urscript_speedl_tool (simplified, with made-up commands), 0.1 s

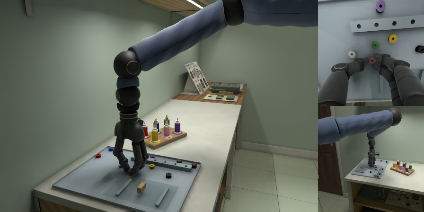R -106 424 750, -2 100 1, 87 2 -50, 7, tips 0 -16 176, 15 15 178, -15 14 178. Base. Camera 450, 0 26 97, 100 1 0

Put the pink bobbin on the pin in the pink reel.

speedl(in_tool([0.009, -0.002, -0.063, 0.00, 0.00, 0.00]), a=5)
rq_move(255)
set_thumb([0.000, 0.000, 0.000])
set_index([0.000, 0.000, 0.000])
set_middle([0.000, 0.000, 0.000])
set_base([0.000, 0.000, 0.00])
